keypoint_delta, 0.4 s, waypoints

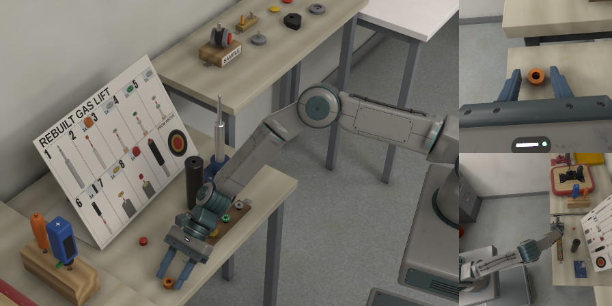R -145 1333 1023, -48 61 -63, -80 -2 59, 45. Camera 1355, 0 67 74, 100 0 0

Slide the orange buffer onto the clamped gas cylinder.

R498504498476498520525500483
